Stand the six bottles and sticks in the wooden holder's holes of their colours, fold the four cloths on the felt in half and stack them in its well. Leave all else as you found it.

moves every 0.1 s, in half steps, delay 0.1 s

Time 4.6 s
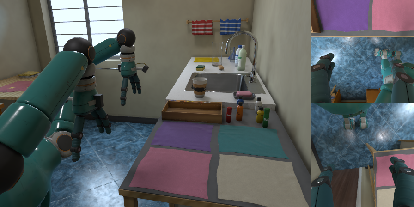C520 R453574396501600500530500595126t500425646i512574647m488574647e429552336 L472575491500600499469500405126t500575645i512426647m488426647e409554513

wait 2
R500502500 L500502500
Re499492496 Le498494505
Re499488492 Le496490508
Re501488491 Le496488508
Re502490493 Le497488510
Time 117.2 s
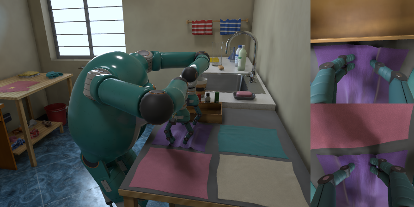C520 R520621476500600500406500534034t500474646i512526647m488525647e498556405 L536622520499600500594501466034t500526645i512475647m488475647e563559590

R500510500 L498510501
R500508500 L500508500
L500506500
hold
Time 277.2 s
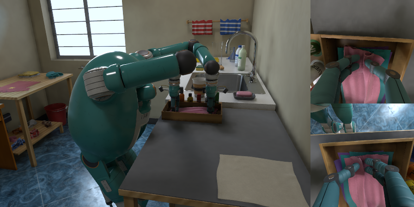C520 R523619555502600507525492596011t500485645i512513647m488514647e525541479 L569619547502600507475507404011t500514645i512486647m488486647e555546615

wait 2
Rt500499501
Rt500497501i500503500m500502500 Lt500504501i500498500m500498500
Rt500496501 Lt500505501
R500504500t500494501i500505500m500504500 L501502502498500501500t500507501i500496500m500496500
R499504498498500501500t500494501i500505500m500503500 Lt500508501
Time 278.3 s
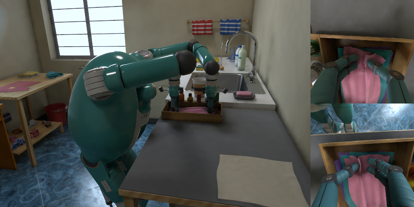C520 R523619555502600506526493596022t500480645i512520646m488519647e525541479 L569620547502600505475506403024t500522645i512481646m488481647e555546616

Rt500491502i500506501m500504500 Lt500510500i500495500m500495500
Rt500492502m500503500 L499504498498500501500
Rt500491501i500505501m500504500 Lt500509500i500495500m500495500
R499504498t500491501i500504500 Lt500507501i500495500
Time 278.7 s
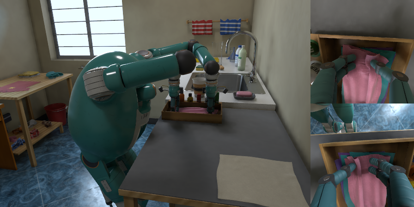C520 R523619555502600505526494597032t500475645i512525647m488522647e525540480 L568620547502600504475505403035t500529645i512477646m488476647e554546616

Rt500490501i500505500m500504500 Lt500508501i500493500m500495500
R499504496498500501500 Li500494500
Rt500491501i500505500m500504500 L499502498498500501500t500508501i500492500m500495500
Lt500508501m500497500
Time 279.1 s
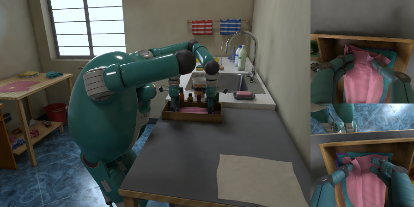C520 R523619554502600505526495597041t500470646i512529647m488526647e525540480 L569620547502600504475504403045t500533645i512470646m488471647e554546616

Rt500492500i500504500m500503500 Lt500509501i500493500m500496500
Li500494501m500497500
R501504496t500492500i500504500m500503500 Lt500509501i500493501m500495500
L499504498498502501500i500494500
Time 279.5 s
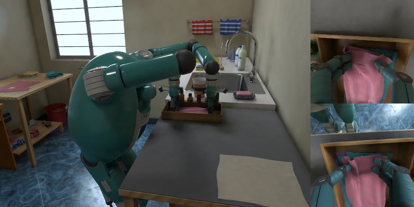C520 R523619554502600504526495597049t500465645i512533646m488529647e525541480 L569620547501600503475503403055t500538645i512464647m488468647e554546617

R499504498498500501500t500495501 Lt500506500i500499500
Rt500503500i500497500m500495499 Lt500502500i500502500m500502500
R499502498t500513498i500489499m500488498 Lt500490499i500509499m500509499
R499500498t500522494i500482496m500482495 L497498497t500479496i500516497m500517497
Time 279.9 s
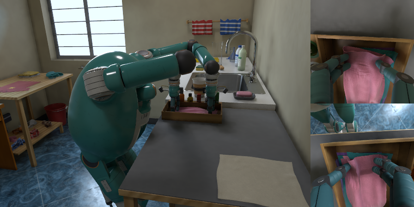C520 R523619554502600503526496597049t500465645i512534646m488529646e525541480 L569620547501600502474502403059t500540645i512462647m488466647e554546617

R500494500t500521494i500483496m500484496 L497494499t500473493i500520496m500520495
R500488500t500511497i500489498m500491498 L500490500t500482496m500514497
R499486498t500501502i500496501m500497501 L499486498t500494500i500507500m500507500
R499482496t500497503i500500502m500500502 L499480496t500501503m500502502
